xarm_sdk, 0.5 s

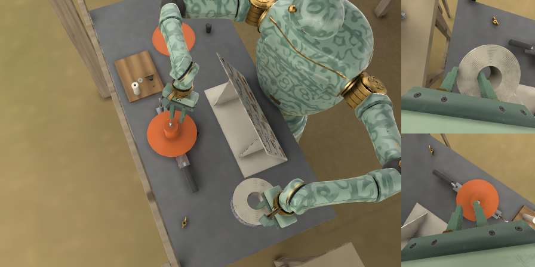R 561 -154 223, 33 14 -93, 42 -91 1, 25. L 588 282 222, 26 -10 -96, -36 -93 0, 46. Base. Camera 840 225 1276, -26 -25 -93, -72 69 2
right.set_servo_cartesian([560.7, -154.1, 222.5, 179.2, -21.1, 25.4])
right.set_gripper_position(197)
left.set_servo_cartesian([588.1, 282.5, 221.9, -179.9, -15.9, -21.0])
left.set_gripper_position(356)
base.move(0.0, 0.0, 0.0)

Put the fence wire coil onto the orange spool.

right.set_servo_cartesian([560.9, -156.0, 222.2, 179.3, -21.2, 25.4])
left.set_servo_cartesian([587.7, 280.8, 223.2, -180.2, -15.9, -20.9])
left.set_gripper_position(279)
base.move(3.2, -0.3, -13.2)
